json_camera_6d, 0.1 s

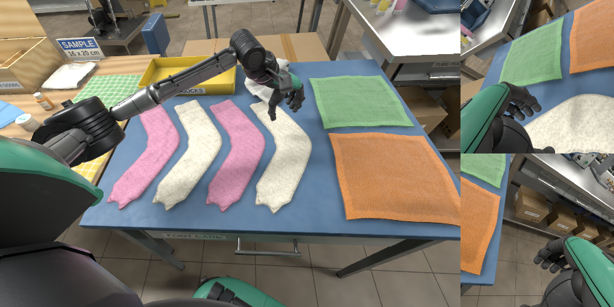R 546 105 300, 7 61 79, 47 -72 51, 62, tips 14 9 125, 21 85 126, 4 85 125, -12 86 122, -27 86 110. L 146 -114 571, 7 61 79, -88 41 -23, 54, tips 15 -14 124, 21 -82 125, 4 -83 125, -12 -84 122, -27 -85 110. Base. Head 29 45. Camera 1271, -7 -60 -79
{"right": {"position": [0.546, 0.105, 0.300], "rotation": [-0.878, -0.336, 0.340, 0.473, -0.718, 0.510], "gripper": 0.062, "thumb": [0.014, 0.009, 0.125], "index": [0.021, 0.085, 0.126], "middle": [0.004, 0.085, 0.125], "ring": [-0.012, 0.086, 0.122], "little": [-0.027, 0.086, 0.110]}, "left": {"position": [0.146, -0.114, 0.571], "rotation": [0.470, 0.680, -0.563, -0.880, 0.414, -0.234], "gripper": 0.054, "thumb": [0.015, -0.014, 0.124], "index": [0.021, -0.082, 0.125], "middle": [0.004, -0.083, 0.125], "ring": [-0.012, -0.084, 0.122], "little": [-0.027, -0.085, 0.110]}, "base": [0.000, 0.000, 0.000], "head": [0.498, 0.781]}

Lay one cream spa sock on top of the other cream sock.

{"right": {"position": [0.546, 0.105, 0.300], "rotation": [-0.879, -0.335, 0.340, 0.472, -0.719, 0.511], "gripper": 0.062, "thumb": [0.015, 0.008, 0.125], "index": [0.021, 0.085, 0.126], "middle": [0.004, 0.085, 0.125], "ring": [-0.012, 0.086, 0.122], "little": [-0.028, 0.089, 0.109]}, "left": {"position": [0.141, -0.129, 0.588], "rotation": [0.342, 0.731, -0.591, -0.937, 0.314, -0.154], "gripper": 0.057, "thumb": [0.015, -0.010, 0.124], "index": [0.021, -0.084, 0.126], "middle": [0.004, -0.083, 0.125], "ring": [-0.012, -0.084, 0.122], "little": [-0.028, -0.086, 0.110]}, "base": [0.000, 0.000, 0.000], "head": [0.497, 0.781]}
